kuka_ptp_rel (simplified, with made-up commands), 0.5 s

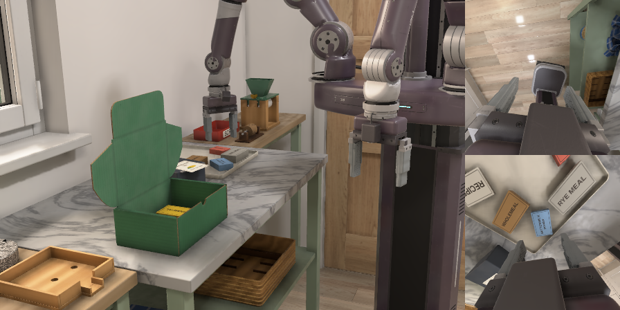R joints 69 33 25 107 3 16 41, 186 -505 112, 1 2 -100, -93 37 0, 73. L joints -8 22 28 109 0 20 8, 389 140 154, 0 0 -100, 0 -100 0, 94. Torso joints 776. Base. Camera 1400 679 503, -70 -66 -26, -68 73 -2

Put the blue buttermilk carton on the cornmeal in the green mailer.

R: PTP_REL {A1 1.15, A2 6.22, A3 2.02, A4 -4.11, A5 1.20, A6 -4.23, A7 -2.20}
L: PTP_REL {A1 0.08, A2 -0.04, A3 0.04, A4 0.06, A5 0.06, A6 -0.08, A7 -0.13}
